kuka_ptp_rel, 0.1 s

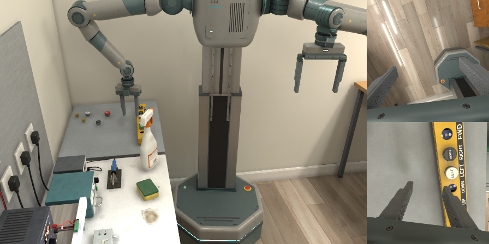R joints 1 87 -101 124 -18 -38 -68, 10 -490 86, 0 0 -100, 13 99 0, 61. L joints 74 57 -66 122 88 -103 63, 501 304 443, 0 0 -100, 0 -100 0, 128. Torso joints 930. Base. Camera 1694 -130 948, -88 -4 -48, -4 100 -1

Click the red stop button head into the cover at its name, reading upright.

R: PTP_REL {A1 -1.68, A2 0.52, A3 -0.53, A4 -2.93, A5 -6.67, A6 1.93, A7 11.31}
